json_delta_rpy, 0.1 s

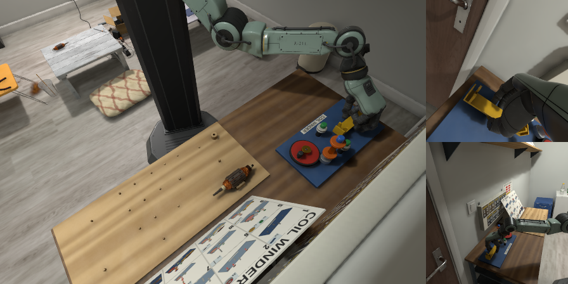R 543 570 48, 0 0 -100, 93 37 0, 32, tips 19 28 149, 31 78 151, 8 80 150, -13 51 67. Base. Camera 902 35 673, -54 9 -84, 23 97 -5

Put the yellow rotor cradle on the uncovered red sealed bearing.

{"arm": {"grip": 0.38, "thumb": {"thumb_x": 0.5, "thumb_y": -1.6, "thumb_z": 0.0}, "index": {"index_x": 0.1, "index_y": 3.4, "index_z": 0.0}, "middle": {"middle_x": 0.0, "middle_y": 2.6, "middle_z": 0.0}, "ring": {"ring_x": 0.0, "ring_y": -1.0, "ring_z": 3.0}}}
